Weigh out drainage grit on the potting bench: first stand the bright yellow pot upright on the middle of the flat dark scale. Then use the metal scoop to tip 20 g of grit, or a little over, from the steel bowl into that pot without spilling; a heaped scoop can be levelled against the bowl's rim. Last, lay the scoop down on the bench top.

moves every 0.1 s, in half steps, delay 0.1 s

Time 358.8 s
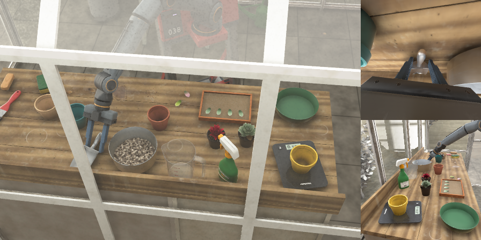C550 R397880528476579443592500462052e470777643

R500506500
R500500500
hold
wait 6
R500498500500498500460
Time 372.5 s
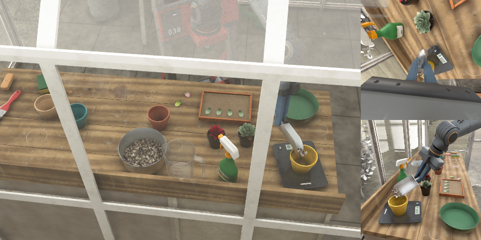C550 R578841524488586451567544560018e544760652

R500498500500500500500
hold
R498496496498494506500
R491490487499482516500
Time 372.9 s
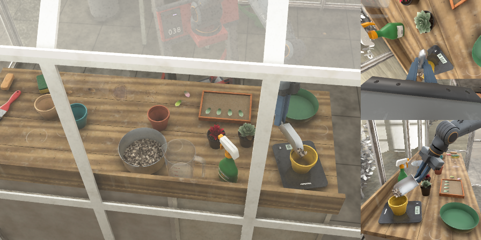C550 R578841524488586451567544560018e544760652

R490484479496472524500
R492482476495470526500
R494480477495470526500
R495480475495470526500
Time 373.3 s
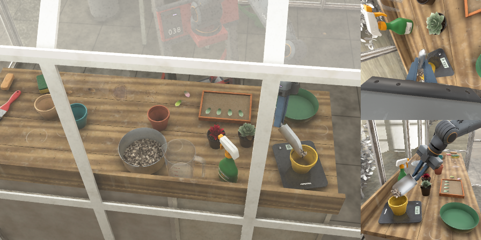C550 R577839520484584448552552568018e545760651

R498480477495470526500
R500482478495470526500
R502482478495470526500
R504482479493470526500
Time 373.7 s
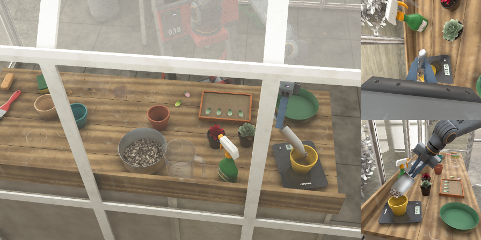C550 R576835515481579442524561576018e545761650

R509484482491470525500
R510484485491470525500
R510482485490472527500
R511482486490472527500
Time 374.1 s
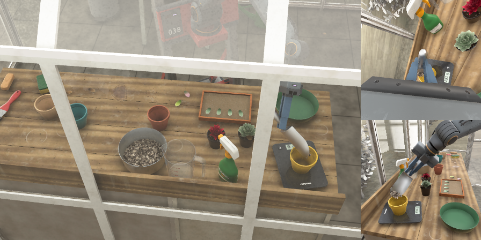C550 R577831511481572433491567574018e546761651

R514486490490472527500
R514486493490474527500
R518488495487474527500
R518488498485474526500
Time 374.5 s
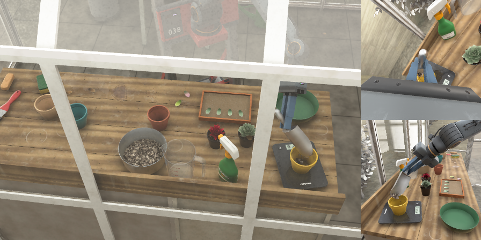C550 R580828508481563424463567565018e546760653

R519492500485476526500
R518494505483478527500
R520496510480480527500
R518498516477480525500
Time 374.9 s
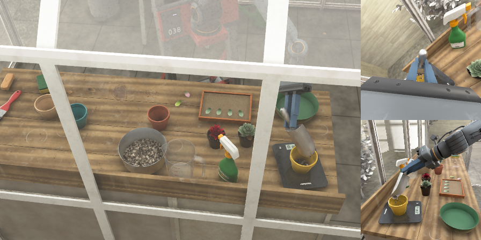C550 R584826508484550415439563548018e547758656

R517504518476484523500
R513506520475488520500
R512506518479492515500
R507504514484494511500
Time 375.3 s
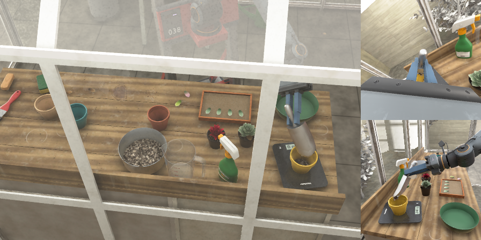C550 R587827511488534407425558531017e548757659

R505502508491496506500
R501500503
hold
hold
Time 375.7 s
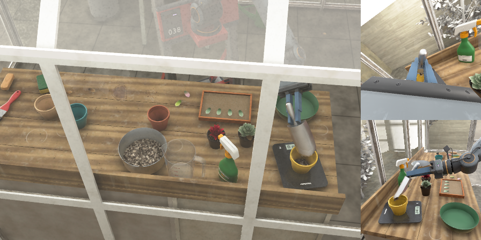C550 R589827514490524403420556522017e548757659

hold
hold
hold
R497496493505504496500
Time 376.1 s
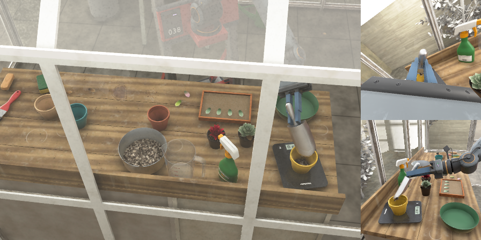C550 R588828513490524404420556523017e548757659

R493492486513506491500
R487488480522510484500
R482488476530514476500
R481492478531520467500
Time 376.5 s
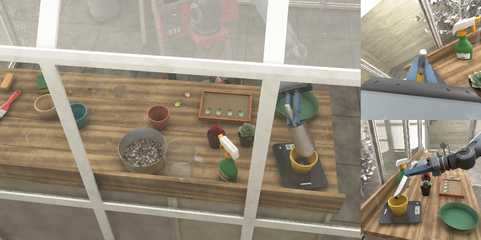C550 R587827511487534407425558532017e548757658

R475498484529526462500
R473506494526532460500
R476510501522534459500
R478514508516538460500
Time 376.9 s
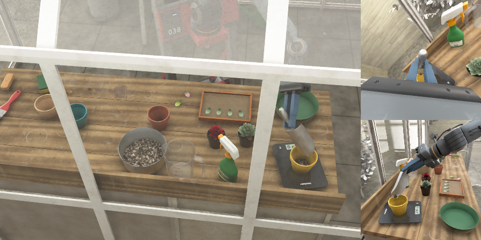C550 R582826508484555418445564554017e546759654

R479516515515540462500
R481520519513542461500
R484518521512542463500
R490520527509542463500
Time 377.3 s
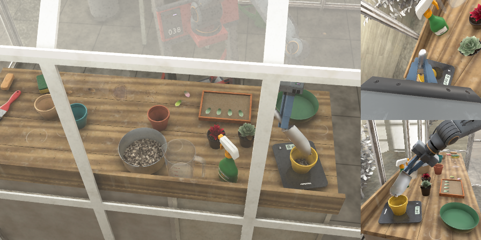C550 R577830510480571432489567573017e546761651

R493522529508542462500
R498522532508542462500
R503522533507542464500
R508522536505544463500
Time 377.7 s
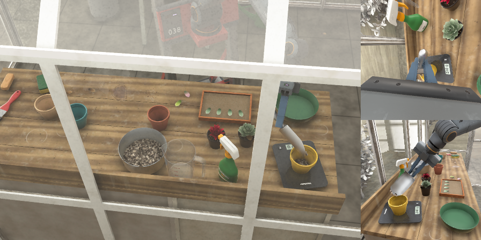C550 R576835516482580443531560574017e545761651

R512522536505544463500
R518522535503542462500
R523526534499542461500
R529526533494542461500
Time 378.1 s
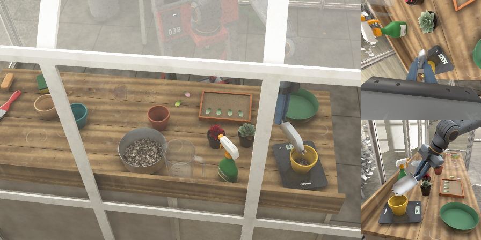C550 R579840524487586451568544559017e544759653

R536526533493542460500
R541522529491538459500
R543518523488536459500
R546516518486536460500
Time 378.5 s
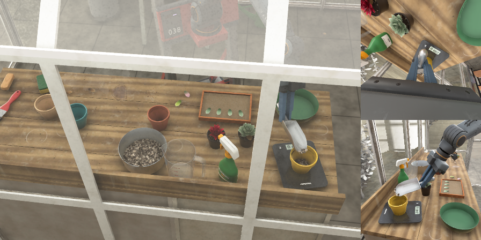C550 R586845531497585448592522532017e543756658

R550516515486536460500
R552504512487534458500
R546490506485530457500
R531468508486524462500
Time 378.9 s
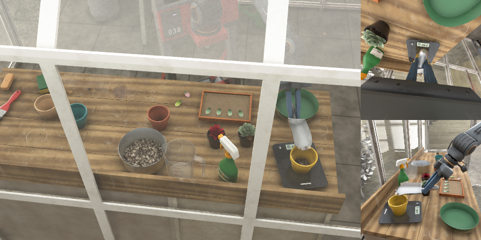C550 R596848534506579438600496505017e544754662

R506450513490518472500
R462440526494510484500
R421442537
R391456544
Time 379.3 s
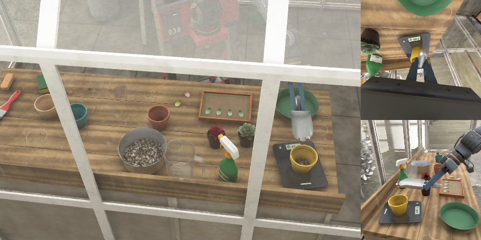C550 R597839537513571431596475492017e539749670

R383478546
R377488542
R375490543499504502500
R375492539499510502500
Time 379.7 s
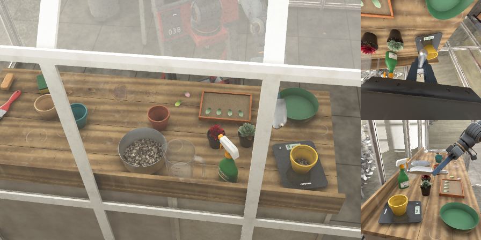C550 R573833547514571431596474493017e527743686

R373492535500514500500
R370494528501520498500
R365496525499526497500
R363500514500534496500
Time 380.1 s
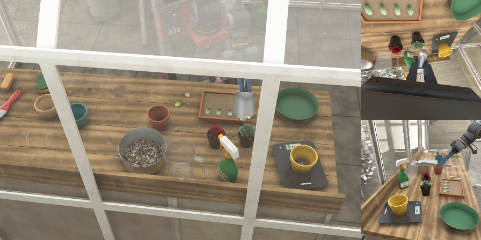C550 R546832554508570429595473484017e520740699

R364504500503540492500
R365510484503546488500
R366514471504550486500
R372520455505550484500
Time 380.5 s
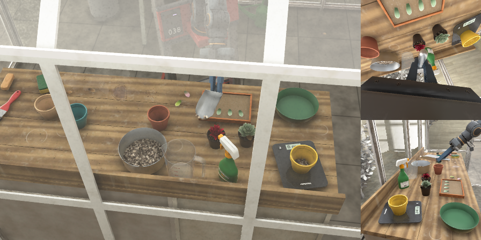C550 R518833556493571430585467458017e518740701

R378522445506550480500
R383524439504550476500
R393524438502546478500
R434514458500528488500
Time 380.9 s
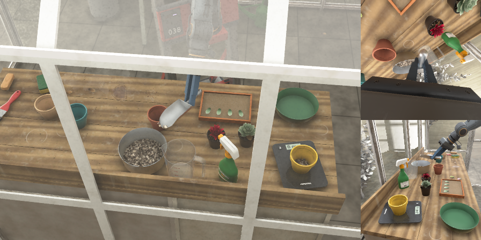C550 R492837545480576438558458430017e516742685

R476504482
R499498497497502501500
R501500498
hold
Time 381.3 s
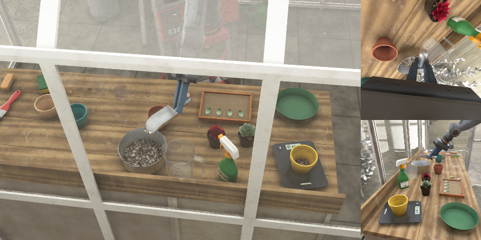C550 R483839540477577441547456424017e514744678

hold
hold
hold
hold
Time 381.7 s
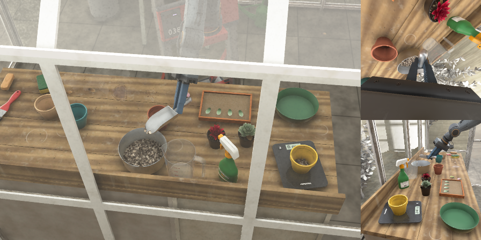C550 R483839540477577441547455424017e514744678

R492492478506514483500
R488482459511528464500
R493478452513532454500
R500472460510530452500
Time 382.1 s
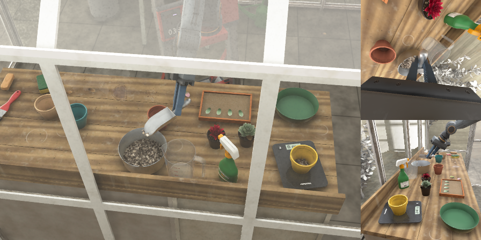C550 R482838537480581445537454419017e512746672

R497474460505528451500
R491478466501528451500
R485482471498528451500
R479484474494526451500
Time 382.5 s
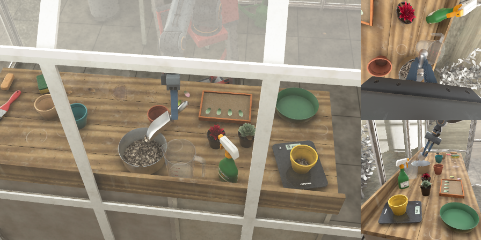C550 R482833528500588453501453412017e506752661

R474490481489526450500
R471496486488526452500
R468508487492522450500
R466516483496518450500
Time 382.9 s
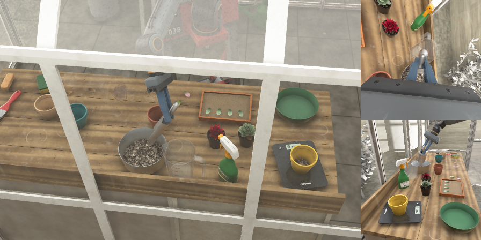C550 R477830523524580446462456419017e498755657

R463524476504514450500
R464532474506510454500
R468544484504506467500
R472548499502502482500
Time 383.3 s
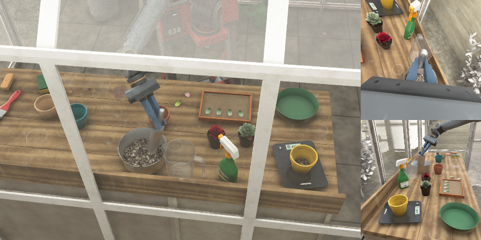C550 R469835518546569443440476423017e486764648

R467540510502502494500
R458528518
R452516523502500504500
R450510522504500505500
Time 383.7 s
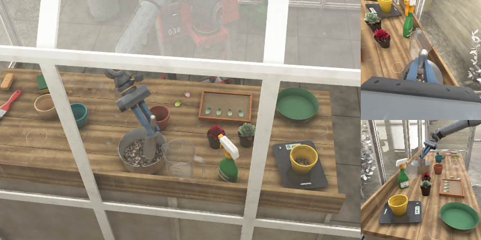C550 R462843519550565443437482424018e480769646

R455504521
R466502516502502504500
R479500510
hold
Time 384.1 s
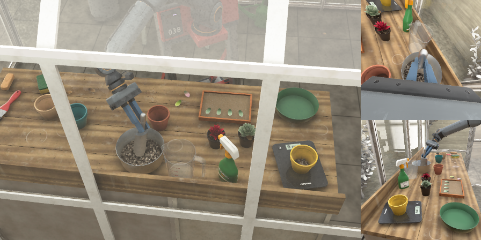C550 R453844524549567444438482424018e476770647

hold
R501500498
hold
hold
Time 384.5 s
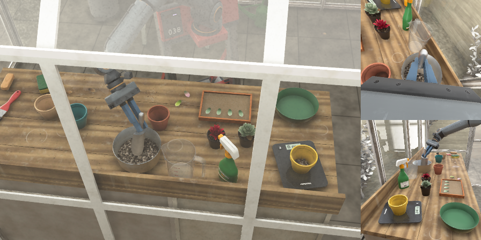C550 R451844524548567444437481424018e476770647

hold
hold
hold
hold
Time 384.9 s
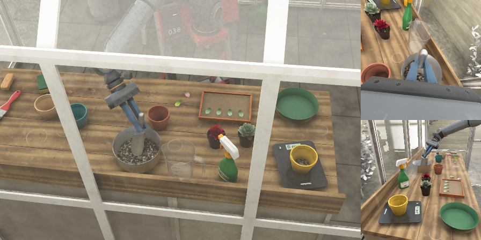C550 R451844524548567444437481424018e476770647

hold
hold
hold
hold
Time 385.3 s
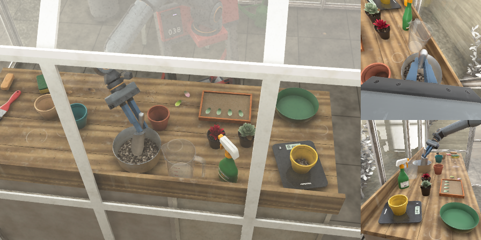C550 R451844524548567444437481424018e476770647

hold
hold
hold
hold
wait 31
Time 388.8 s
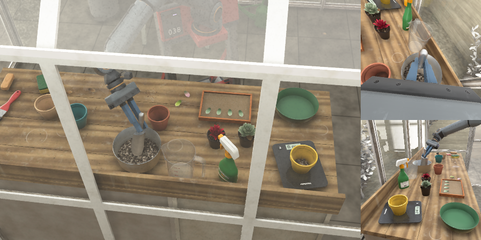C550 R451844524548567444437481424018e476770647

hold
hold
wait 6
R483498508
R467498514
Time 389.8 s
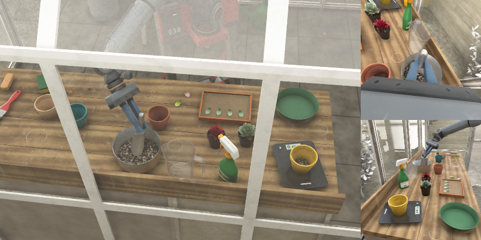C550 R451844524548567444437481424018e476770647

R454500520502500504500
R454502520505502510500
R468502517504504519500
R490504512506504528500
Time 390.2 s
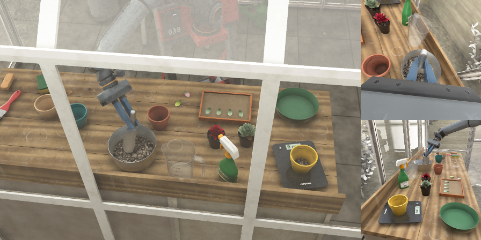C550 R442844528545570445438480424018e473771648

R515508507505506537500
R531512501505508541500
R538514496505508544500
R540518490507506545500
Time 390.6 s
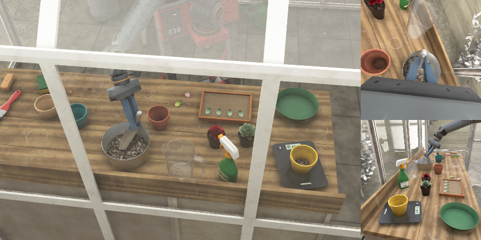C550 R445846529525580445441468426018e482763653

R539518487510502544500
R535516487511500545500
R529510488512492541500
R524502492514482538500
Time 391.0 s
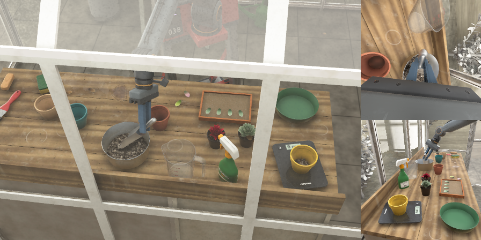C550 R452851527496587451452455425018e495758654

R517498499513476535500
R514494504513472532500
R513494509513470532500
R513494509511468531500
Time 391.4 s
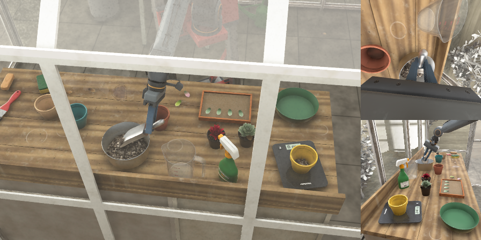C550 R456850527479588457481454413018e501757653

R513496513508466531500
R510498518507468530500
R510500521505468532500
R505500522503468533500
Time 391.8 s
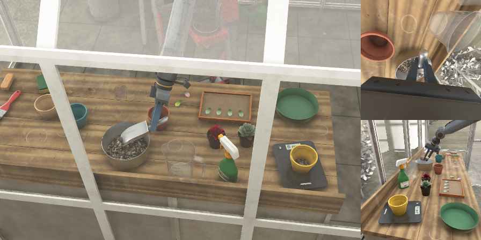C550 R459850529471585457510458410018e505754656

R504504524498470532500
R502504527497474531500
R502504527495478530500
R499504523494480527500
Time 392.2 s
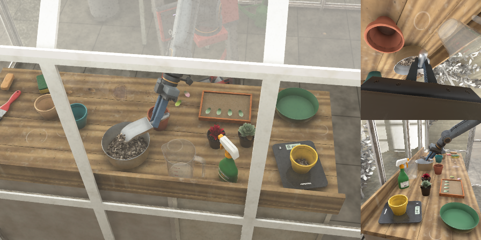C550 R459851535460575448542464417018e508750663

R499504521492482523500
R496504517493486519500
R495504516494488517500
R494504513495488516500
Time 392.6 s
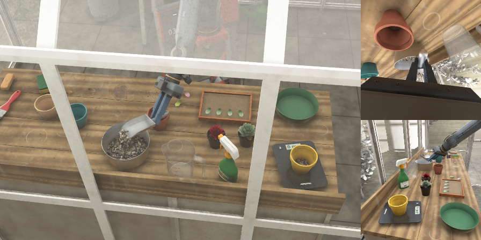C550 R459852539456565438557468425018e509748668

R492502512496488514500
R493502510495490511500
hold
R500498500498498503500
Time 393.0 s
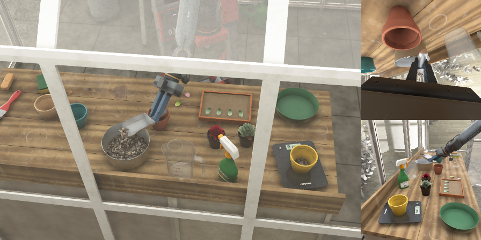C550 R457852541455559433565471430018e509747670

hold
hold
hold
hold
